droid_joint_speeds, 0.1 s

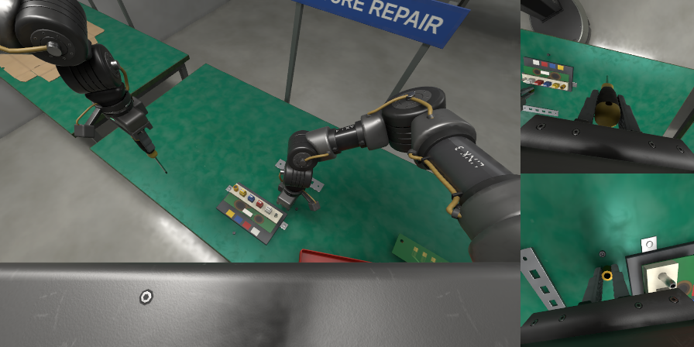R joints 72 11 -119 93 -58 -19 118, 417 -102 798, 0 0 -100, -81 59 0, 17. L joints 112 42 -120 117 -70 9 125, 471 301 1074, -1 0 -100, 60 80 0, 32. Torso joints 849. Base. Head 0 60. Camera 117 0 1528, 50 0 -87, 0 -100 0

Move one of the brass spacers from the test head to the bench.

[0.00, 0.00, -0.02, -0.03, 0.03, 0.02, -0.11, 0.71, 0.00, -0.01, 0.00, 0.00, 0.00, 0.00, 0.00, 1.00, 0.000, 0.000, 0.000, 0.00, 0.00, 0.00]
